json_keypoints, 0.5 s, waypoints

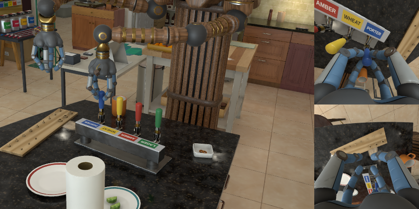R 782 -472 302, 0 0 -100, -49 87 0, 42, tips 0 -31 179, 31 0 179, 1 31 178, -31 0 179. L 783 -170 230, 0 0 -100, 91 -41 0, 30, tips 0 25 178, 25 0 179, 0 -25 178, -24 0 178. Base. Camera 2074 653 860, -85 -36 -40, -42 90 8
{"right": {"points": [781.9, -471.6, 422.0, 797.2, -498.7, 302.0, 766.7, -444.8, 301.9], "thumb": [0.0, -30.7, 178.8], "index": [30.7, 0.1, 178.7], "middle": [0.5, 30.7, 178.5], "ring": [-30.7, 0.2, 179.0]}, "left": {"points": [783.7, -170.8, 349.6, 806.3, -180.8, 229.5, 760.7, -160.1, 229.6], "thumb": [0.0, 25.2, 177.8], "index": [25.3, 0.4, 178.6], "middle": [0.0, -24.5, 177.7], "ring": [-23.7, 0.1, 178.0]}, "base": [0.0, 0.0, 0.000]}

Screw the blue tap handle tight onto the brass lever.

{"right": {"points": [782.2, -471.7, 421.9, 797.5, -498.7, 301.9, 766.9, -444.9, 301.8], "thumb": [0.0, -30.8, 178.8], "index": [30.3, -1.4, 178.5], "middle": [1.6, 31.2, 178.6], "ring": [-30.6, 0.1, 179.0]}, "left": {"points": [783.3, -170.5, 348.9, 806.1, -157.7, 228.8, 759.7, -183.8, 229.0], "thumb": [0.0, 25.3, 177.8], "index": [26.0, 0.4, 178.6], "middle": [0.0, -26.2, 178.9], "ring": [-27.0, 0.1, 178.7]}, "base": [-0.2, -0.1, 0.000]}
